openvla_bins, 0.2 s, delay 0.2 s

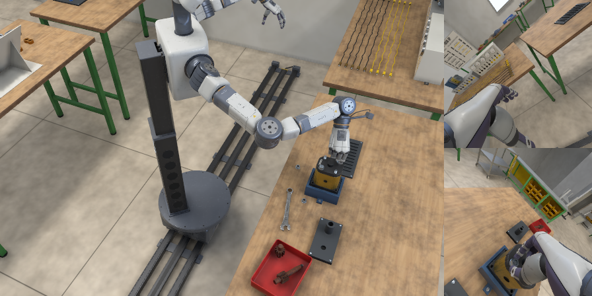R 472 46 1572, 3 68 73, -14 72 -67, 6, tips 15 32 124, 16 60 126, 7 45 63, -10 43 56, -22 42 51. L 291 -708 2244, 3 68 73, -92 -27 29, 96, tips 15 10 123, 21 -103 125, 4 -104 126, -13 -104 122, -29 -103 103. Base. Camera 1372, -3 -69 -73

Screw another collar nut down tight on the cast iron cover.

128 128 128 125 73 70 33 128 128 128 128 129 128 128 128 129 128 128 128 128 128 128 128 128 128 128 128 128 255 128 128 128 128 128 128 128 128 128 128 128 128 128 128 128 128 128 128
